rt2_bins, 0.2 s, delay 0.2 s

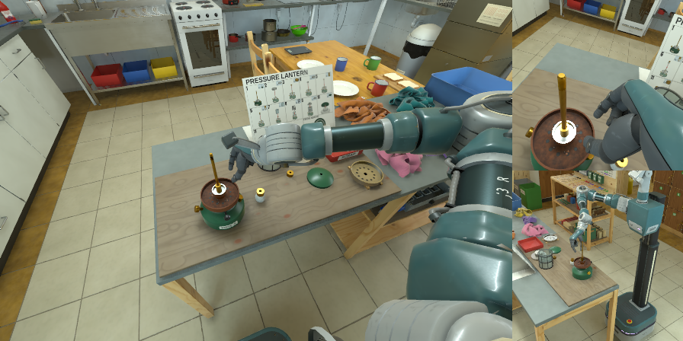R 510 -99 191, 4 42 -91, 100 -8 1, 17, tips 15 25 124, 15 69 126, 7 43 74, -10 40 66, -22 39 59. Base. Head -20 48. Camera 127 -31 625, 63 -23 -74, -34 -94 0

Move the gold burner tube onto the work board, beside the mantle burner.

0 128 142 117 128 128 127 214 128 130 128 127 125 128 128 128 128 128 128 128 128 128 128 128 128 128 128 128
